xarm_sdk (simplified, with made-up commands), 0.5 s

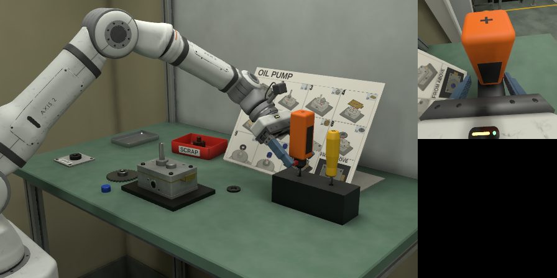R 699 -270 113, 7 -76 -65, -100 -8 0, 74. Camera -182 -963 491, 63 72 -29, 75 -66 -2
arm.set_servo_cartesian([699.3, -270.5, 113.4, -179.8, -49.5, -85.3])
arm.set_gripper_position(572)

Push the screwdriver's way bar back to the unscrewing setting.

arm.set_servo_cartesian([711.5, -270.3, 112.5, -179.9, -49.8, -85.2])
arm.set_gripper_position(571)
